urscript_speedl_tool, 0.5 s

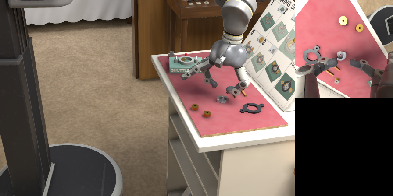R 239 663 1170, -9 99 5, -84 -10 54, 32, tips 0 -29 158, 30 125 157, 0 26 160, -30 125 157. Base. Camera 717, 0 51 86, 100 1 0

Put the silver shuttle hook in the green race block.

speedl(in_tool([0.000, -0.001, 0.030, 0.00, 0.00, 0.03]), a=5)
rq_move(202)
set_thumb([0.000, 0.000, 0.000])
set_index([0.000, 0.000, 0.000])
set_middle([0.000, 0.000, 0.000])
set_ring([0.000, 0.000, 0.000])
set_base([0.000, 0.000, 0.000])
